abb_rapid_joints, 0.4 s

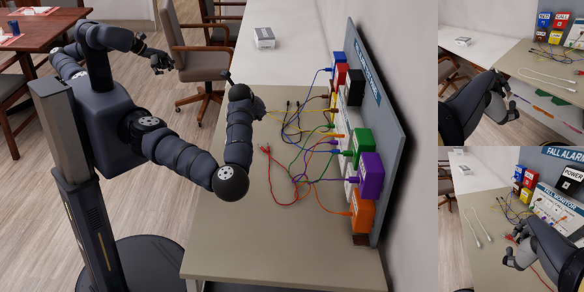R joints 81 86 -60 132 -91 62 -117, 439 -246 225, 4 50 -86, 100 -7 0, 14, tips 17 26 106, 17 67 108, 7 43 75, -10 40 66, -21 39 60. L joints 107 88 -86 132 91 -60 62, 436 252 225, 4 -50 -87, -100 -8 0, 13, tips 17 -27 107, 17 -67 107, 6 -43 74, -10 -40 66, -21 -39 59. Torso joints 592. Base. Camera -379 -1142 941, 50 65 -57, 77 -63 -4
T_ROB_R: MoveAbsJ [80.9,86.3,-60.1,131.6,-90.6,61.6,-116.7], vmax, fine, tool0;
T_ROB_R: g_MoveTo 14.0;
T_ROB_R: Set_thumb [16.9,26.4,106.0];
T_ROB_R: Set_index [17.4,67.3,107.9];
T_ROB_R: Set_middle [6.6,43.5,74.6];
T_ROB_R: Set_ring [-9.9,40.4,65.7];
T_ROB_R: Set_little [-21.4,39.3,59.7];
T_ROB_L: MoveAbsJ [106.5,87.8,-86.2,131.7,90.6,-60.2,62.3], vmax, fine, tool0;
T_ROB_L: g_MoveTo 13.3;
T_ROB_L: Set_thumb [17.0,-26.8,106.6];
T_ROB_L: Set_index [17.4,-67.2,107.4];
T_ROB_L: Set_middle [5.7,-43.0,73.7];
T_ROB_L: Set_ring [-9.6,-39.9,65.6];
T_ROB_L: Set_little [-20.9,-38.8,59.4];
Set_torso [592.5];
Set_base [0.0,0.0,0.0];

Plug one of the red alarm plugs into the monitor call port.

T_ROB_R: MoveAbsJ [80.8,86.8,-60.0,131.6,-90.3,61.3,-117.2], vmax, fine, tool0;
T_ROB_R: g_MoveTo 13.8;
T_ROB_R: Set_thumb [16.8,26.2,106.0];
T_ROB_R: Set_index [16.6,67.1,107.8];
T_ROB_R: Set_middle [6.6,43.5,74.7];
T_ROB_R: Set_ring [-9.9,40.5,65.9];
T_ROB_R: Set_little [-21.2,39.3,59.8];
T_ROB_L: MoveAbsJ [106.5,87.5,-86.2,131.6,90.4,-60.2,62.5], vmax, fine, tool0;
T_ROB_L: g_MoveTo 13.2;
T_ROB_L: Set_thumb [16.8,-26.7,106.6];
T_ROB_L: Set_index [17.4,-67.3,107.5];
T_ROB_L: Set_middle [5.7,-43.1,73.8];
T_ROB_L: Set_little [-21.3,-38.1,58.7];
Set_base [0.0,0.0,2.4];
